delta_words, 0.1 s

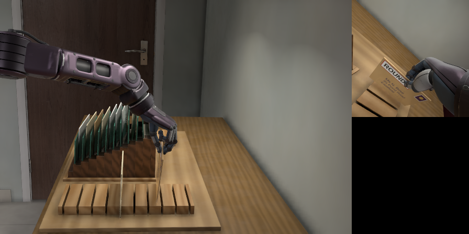R -19 360 1013, 0 100 0, 100 0 9, 0, tips 12 34 104, 20 45 105, 6 45 106, -8 34 52, -17 33 47. Base. Camera 521, 1 26 96, 100 -4 0

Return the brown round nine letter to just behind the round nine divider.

R right 4 up 47 away 26 tipright 1t501512495i498494498m499493497r500500499l500500498 B500500500
